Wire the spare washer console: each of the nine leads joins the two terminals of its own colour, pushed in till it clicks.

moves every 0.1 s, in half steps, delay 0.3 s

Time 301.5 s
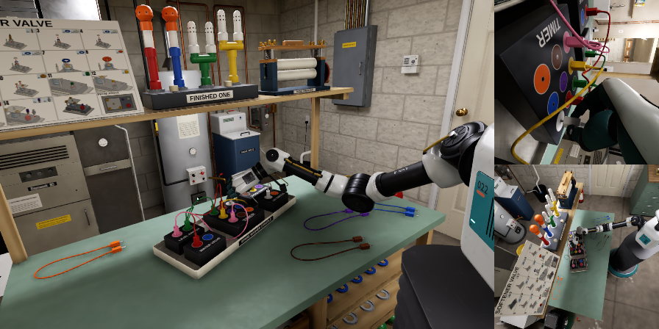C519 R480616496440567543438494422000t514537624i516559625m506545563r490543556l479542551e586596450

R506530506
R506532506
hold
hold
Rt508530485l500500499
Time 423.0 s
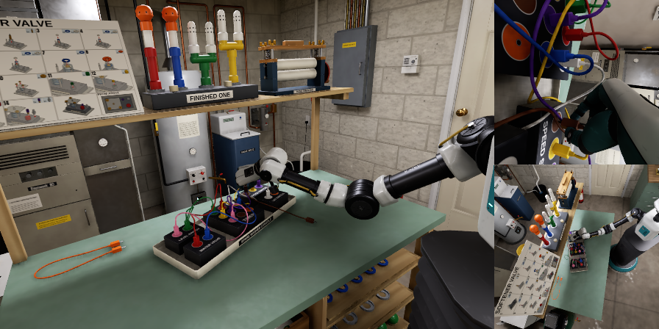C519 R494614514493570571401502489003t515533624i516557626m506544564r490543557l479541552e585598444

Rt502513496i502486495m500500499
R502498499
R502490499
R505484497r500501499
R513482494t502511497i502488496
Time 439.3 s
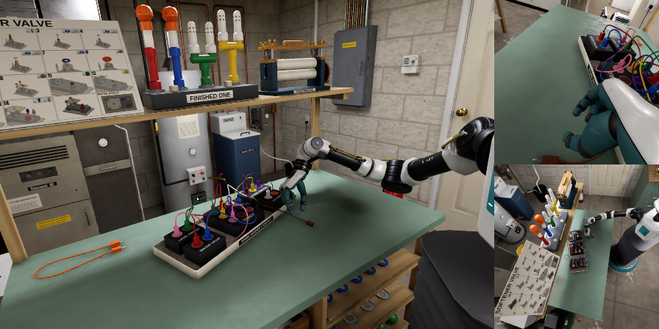C519 R540617472512593467411495455015t515525624i515568626m507544574r490540566l478539559e627593474

R508532502506494501500
R502520496
hold
R501496497
hold
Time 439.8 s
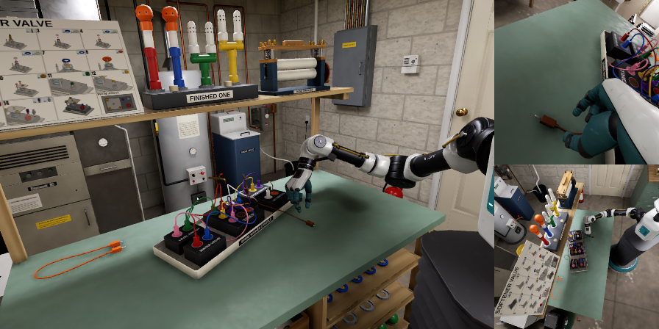C519 R546622478511598487423500436015t515525624i515568626m507544574r490540566l478539559e631591476

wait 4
R501496497
hold
hold
R507506489
R513514480
R518522472
R520524471
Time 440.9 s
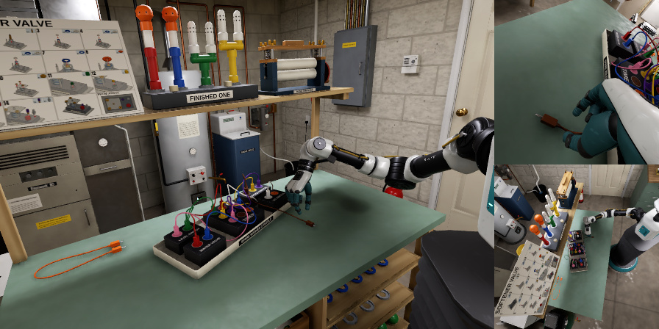C519 R546623478511598487423500436015t515525624i515568626m507544574r490540566l478539559e631592475

R516524476
R510522486500502500500
R505520492
R504516495
R502508496
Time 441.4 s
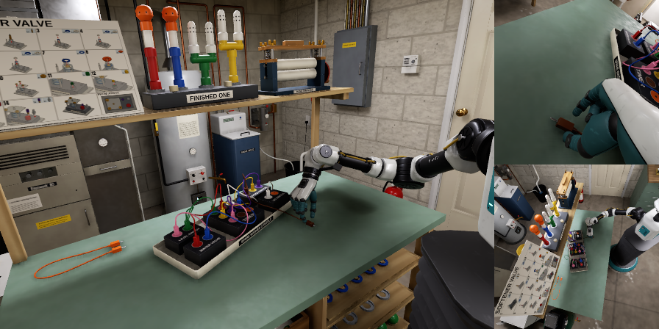C519 R550629473511599487423500436015t515525624i515568626m507544574r490540566l478539559e637592476

hold
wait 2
Rt500505500i500494500
hold
Rt500505500i501494500
Rt500504500i501494500
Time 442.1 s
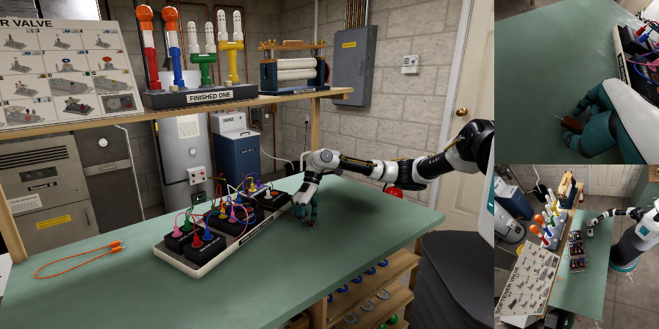C519 R550632472511598487422500437015t515525624i515568626m507544574r490540566l478539559e638594475

Rt500503500i501494500
Rt499504500i500494500
Rt500499500i500498499
Rt500503499i500495498m500500499r500500499l500500499
Ri501496498m500500497r500500497l501500498
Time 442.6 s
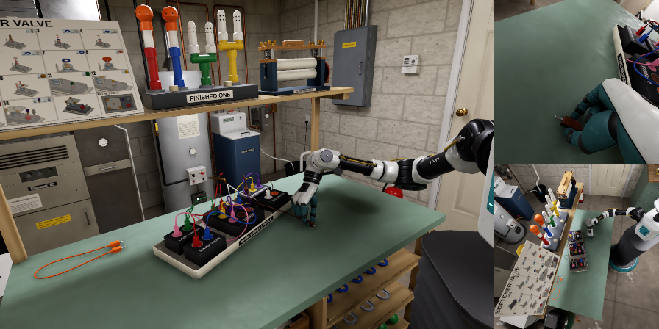C519 R550632472511598487422500437005t515532624i516559626m507544574r490540566l478539559e638594475

Rt501506499i501496499
Rt500505499m500500497r500500497l500501498
Rm500500498r500501498
Ri500495499l500500499
R501494497
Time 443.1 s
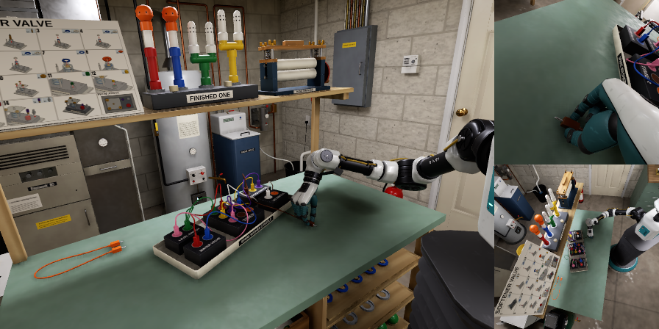C519 R550632472511598487422500437004t515532624i516557625m507544572r490540564l479539558e638594475

R499482498
R497468495498502501500
R487462487494512499500
R472466475491524496500
R453484459485540495500
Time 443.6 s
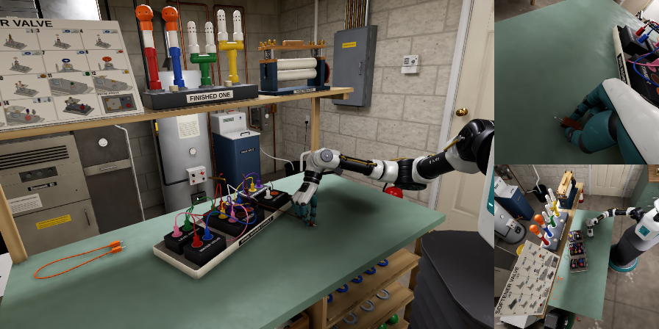C519 R550631472511598487422500437003t515532624i516558626m507544570r490541562l479540556e638593475

R435500446481554493500
R427512437477562491500
R427514437475562490500
R440516450469552491500
R457520466462538493500
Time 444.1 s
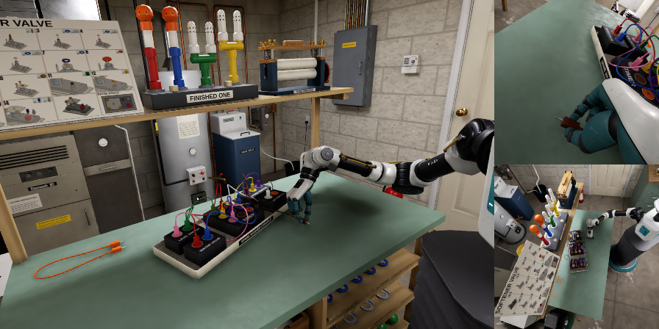C519 R540626463509596472407498463003t515532624i516558626m507544570r490541562l479540556e632602468

R479522485456522494500
R492520498453510497500
R499512506457502499500
R500506504464500499500
R503502501478500499500
